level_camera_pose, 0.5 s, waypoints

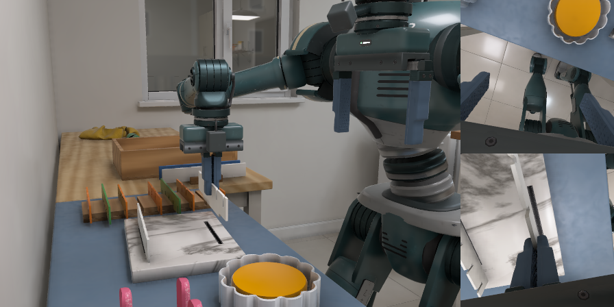R -36 214 782, 0 100 1, 96 0 29, 3. L 186 70 546, 0 100 0, -47 0 88, 110. Base. Camera 324, 0 19 98, 100 0 0
R491554445500600501596500529003 L547518387500600500453500588110 B500500500

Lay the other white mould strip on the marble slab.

R491556445500600501596500529000 B499500500
